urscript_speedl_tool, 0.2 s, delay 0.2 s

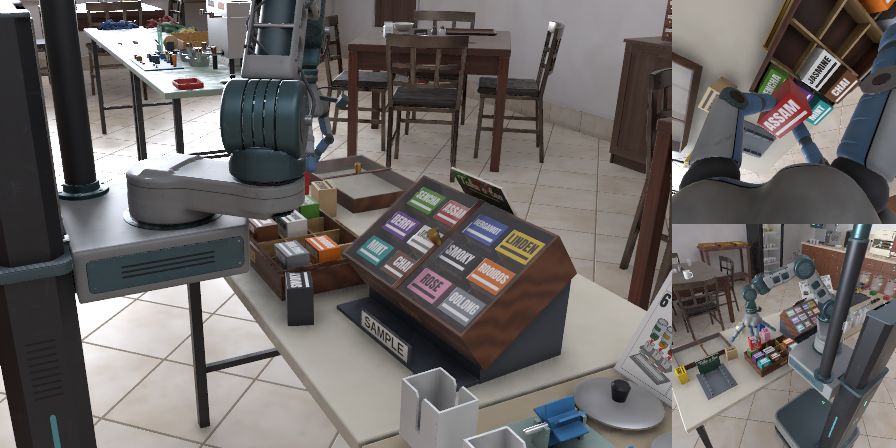R -76 416 1426, -7 100 -2, -97 -7 -23, 39, tips 0 -28 158, 126 0 136, 0 29 158, -126 0 136. Base. Camera 594, 0 37 93, 100 -1 0

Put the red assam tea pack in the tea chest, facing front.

speedl(in_tool([0.077, -0.035, 0.050, 0.00, 0.00, -0.22]), a=5)
rq_move(217)
set_thumb([0.000, 0.000, 0.000])
set_index([0.000, 0.000, 0.000])
set_middle([0.000, 0.000, 0.000])
set_ring([0.000, 0.000, 0.000])
set_base([0.000, 0.000, 0.00])
